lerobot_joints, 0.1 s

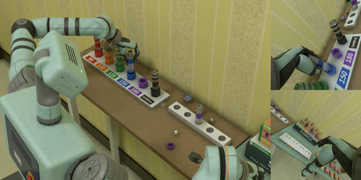R joints 129 134 -83 118 139 -107 47, 317 -471 329, 0 0 -100, 100 0 0, 81, tips 13 -10 103, 18 89 104, 3 90 105. L joints 55 87 -47 106 97 -59 35, 531 340 102, 0 -2 -100, -95 31 -1, 15, tips 13 -24 104, 20 -53 106, 6 -50 105. Torso joints 224. Base. Camera -212 -875 1237, 39 63 -67, 82 -57 -5
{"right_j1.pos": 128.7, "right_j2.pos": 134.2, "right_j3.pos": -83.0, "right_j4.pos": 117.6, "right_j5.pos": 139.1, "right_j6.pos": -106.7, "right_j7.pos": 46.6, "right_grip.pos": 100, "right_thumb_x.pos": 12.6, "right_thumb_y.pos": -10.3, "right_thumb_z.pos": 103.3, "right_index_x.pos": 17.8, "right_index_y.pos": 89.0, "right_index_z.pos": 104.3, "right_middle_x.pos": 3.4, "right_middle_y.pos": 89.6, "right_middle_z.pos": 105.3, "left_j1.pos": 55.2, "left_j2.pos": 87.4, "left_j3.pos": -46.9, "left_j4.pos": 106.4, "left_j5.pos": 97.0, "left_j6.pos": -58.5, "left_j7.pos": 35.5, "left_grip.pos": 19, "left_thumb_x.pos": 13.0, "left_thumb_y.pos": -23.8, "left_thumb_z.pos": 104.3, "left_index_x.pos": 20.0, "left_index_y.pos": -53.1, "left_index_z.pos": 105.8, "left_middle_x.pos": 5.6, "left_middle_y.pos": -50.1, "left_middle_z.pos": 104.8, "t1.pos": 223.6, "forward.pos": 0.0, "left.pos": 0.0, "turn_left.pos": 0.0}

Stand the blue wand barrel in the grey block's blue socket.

{"right_j1.pos": 128.7, "right_j2.pos": 134.3, "right_j3.pos": -83.0, "right_j4.pos": 117.6, "right_j5.pos": 139.2, "right_j6.pos": -106.7, "right_j7.pos": 46.6, "right_grip.pos": 100, "right_thumb_x.pos": 12.6, "right_thumb_y.pos": -10.3, "right_thumb_z.pos": 103.3, "right_index_x.pos": 17.8, "right_index_y.pos": 89.0, "right_index_z.pos": 104.3, "right_middle_x.pos": 3.4, "right_middle_y.pos": 89.6, "right_middle_z.pos": 105.3, "left_j1.pos": 54.4, "left_j2.pos": 87.6, "left_j3.pos": -47.2, "left_j4.pos": 107.4, "left_j5.pos": 93.1, "left_j6.pos": -57.3, "left_j7.pos": 40.9, "left_grip.pos": 0, "left_thumb_x.pos": 14.7, "left_thumb_y.pos": -31.9, "left_thumb_z.pos": 102.2, "left_index_x.pos": 18.6, "left_index_y.pos": -45.2, "left_index_z.pos": 103.5, "left_middle_x.pos": 5.6, "left_middle_y.pos": -48.9, "left_middle_z.pos": 104.4, "t1.pos": 223.6, "forward.pos": 0.1, "left.pos": -0.1, "turn_left.pos": 0.0}
